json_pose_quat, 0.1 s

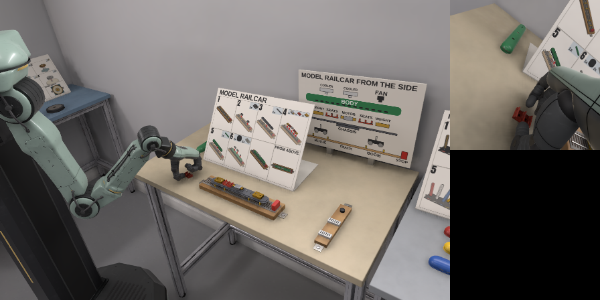R 439 268 4, 1 2 -100, 51 86 2, 18, tips 22 30 128, 23 83 130, 8 53 89, -14 49 79. Base. Camera 976 -675 723, -32 80 -51, 95 30 -12
{"arm": {"position": [0.439, 0.268, 0.004], "rotation": [0.005, 0.263, 0.965, 0.010], "gripper": 0.018, "thumb": [0.022, 0.030, 0.128], "index": [0.023, 0.083, 0.130], "middle": [0.008, 0.053, 0.089], "ring": [-0.014, 0.049, 0.079]}, "base": [0.000, 0.000, 0.000]}

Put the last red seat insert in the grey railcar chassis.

{"arm": {"position": [0.439, 0.268, -0.002], "rotation": [0.006, 0.263, 0.965, 0.012], "index": [0.023, 0.082, 0.130]}}
